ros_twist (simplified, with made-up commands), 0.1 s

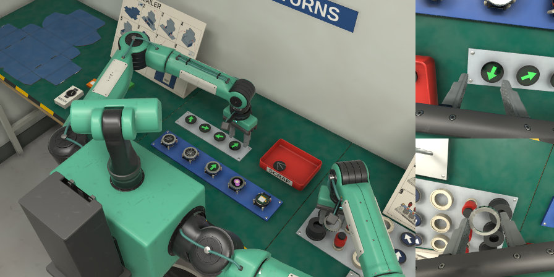R 398 -402 133, 0 0 -100, -34 94 0, 49. L 545 18 60, 1 0 -100, 9 100 0, 53. Base. Camera -327 -562 1226, 52 42 -74, 62 -78 -2

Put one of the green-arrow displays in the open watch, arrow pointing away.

right_twist: {linear: {x: 0.000, y: 0.000, z: 0.000}, angular: {x: 0.00, y: 0.00, z: 0.00}}
right_gripper: {position: 0.039}
left_twist: {linear: {x: 0.001, y: 0.004, z: 0.009}, angular: {x: 0.00, y: 0.00, z: 0.00}}
left_gripper: {position: 0.053}
cmd_vel: {linear: {x: 0.000, y: 0.000}, angular: {z: 0.00}}
